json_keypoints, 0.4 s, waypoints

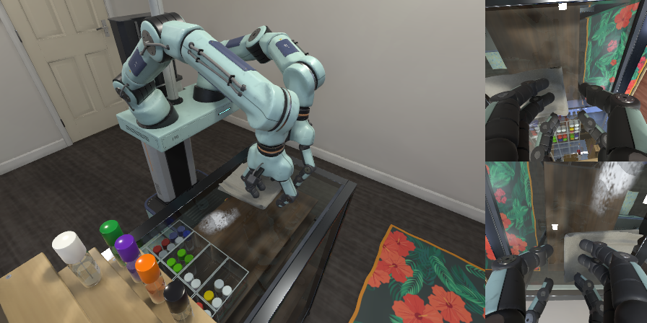R 725 -282 997, -6 16 -99, -100 -1 6, 46, tips 0 -35 177, 15 33 178, -15 34 178. L 723 -188 996, 8 -25 -97, 100 0 8, 49, tips 0 35 177, 15 -40 178, -15 -33 178. Camera 973 -700 1487, -50 61 -61, 78 63 -1
{"right": {"points": [732.4, -300.6, 1115.5, 757.7, -281.3, 995.2, 691.7, -282.1, 999.4], "thumb": [0.0, -35.0, 176.7], "index": [15.2, 33.3, 178.2], "middle": [-15.2, 33.8, 177.9]}, "left": {"points": [713.4, -158.5, 1112.2, 757.5, -188.1, 999.2, 688.5, -188.0, 993.4], "thumb": [0.0, 34.9, 176.8], "index": [15.2, -40.2, 177.9], "middle": [-15.2, -33.3, 178.4]}}

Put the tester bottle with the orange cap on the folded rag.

{"right": {"points": [726.6, -320.7, 1148.1, 748.4, -297.6, 1027.8, 683.4, -309.4, 1031.9], "thumb": [0.0, -35.5, 176.9], "index": [15.2, 33.8, 178.3], "middle": [-15.2, 34.2, 177.8]}, "left": {"points": [686.3, -114.2, 1141.5, 733.2, -147.2, 1031.0, 667.2, -147.3, 1023.0], "thumb": [0.0, 35.0, 176.8], "index": [15.2, -33.3, 178.0], "middle": [-15.2, -33.5, 178.6]}}
